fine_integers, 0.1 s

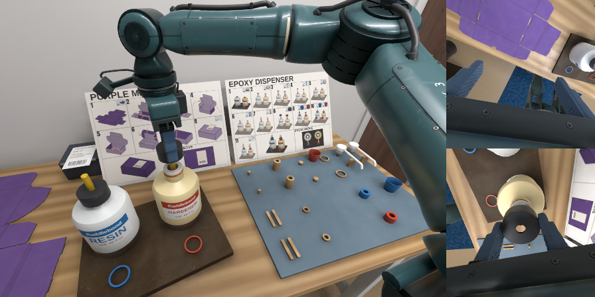R 469 -30 240, -1 0 -100, 100 8 -1, 53. L 412 442 423, 0 0 -100, 16 -99 0, 110. Base. Head -19 36. Camera 112 -28 488, 76 -26 -59, -32 -95 0
46904,-3023,24006,-21277,-22977,95,5317,41182,44209,42294,-31304,-2568,62,11000,0,0,0,-3279,6367

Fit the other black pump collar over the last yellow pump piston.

46799,-2982,23424,-21328,-23036,43,4732,41182,44213,42295,-31304,-2568,61,11000,-1,0,0,-3256,6361
